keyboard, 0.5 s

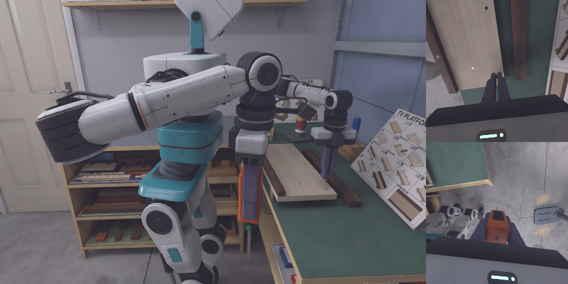R 70 310 447, -1 100 0, -26 0 -97, 42. L 381 442 808, -1 100 0, 100 1 3, 6. Base. Camera 542, -1 36 93, 100 2 0

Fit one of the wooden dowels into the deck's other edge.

R> x10 L> d2 f1 s14 x6
